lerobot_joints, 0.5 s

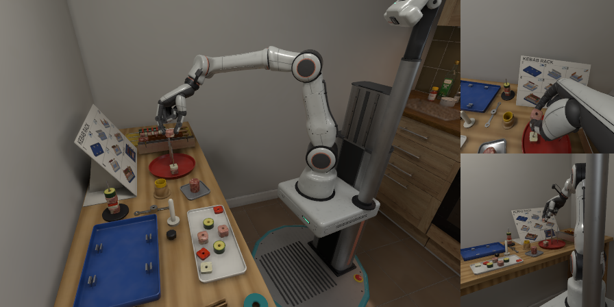R joints 45 11 88 22 69 -50, 599 -286 1070, 15 42 -90, 94 -35 -1, 7, tips 21 56 176, 22 104 178, 9 64 90, -14 60 80, -31 60 72. Torso joints 397. Base. Camera 768 667 1481, -36 -80 -48, -91 41 0
{"j1.pos": 44.7, "j2.pos": 11.2, "j3.pos": 88.5, "j4.pos": 22.4, "j5.pos": 69.5, "j6.pos": -49.6, "grip.pos": 5, "thumb_x.pos": 20.6, "thumb_y.pos": 56.0, "thumb_z.pos": 175.7, "index_x.pos": 21.8, "index_y.pos": 103.7, "index_z.pos": 177.8, "middle_x.pos": 9.0, "middle_y.pos": 64.1, "middle_z.pos": 89.6, "ring_x.pos": -14.0, "ring_y.pos": 60.1, "ring_z.pos": 79.8, "little_x.pos": -31.1, "little_y.pos": 59.6, "little_z.pos": 72.0, "t1.pos": 396.9, "forward.pos": 0.0, "left.pos": 0.0, "turn_left.pos": 0.0}

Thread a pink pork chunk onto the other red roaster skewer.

{"j1.pos": 52.7, "j2.pos": 33.5, "j3.pos": 59.5, "j4.pos": 16.6, "j5.pos": 91.6, "j6.pos": -68.3, "grip.pos": 0, "thumb_x.pos": 20.6, "thumb_y.pos": 63.0, "thumb_z.pos": 173.7, "index_x.pos": 22.8, "index_y.pos": 94.7, "index_z.pos": 176.8, "middle_x.pos": 9.0, "middle_y.pos": 64.1, "middle_z.pos": 88.6, "ring_x.pos": -14.1, "ring_y.pos": 60.4, "ring_z.pos": 79.6, "little_x.pos": -30.4, "little_y.pos": 59.2, "little_z.pos": 72.3, "t1.pos": 396.9, "forward.pos": 0.0, "left.pos": 0.2, "turn_left.pos": 0.0}
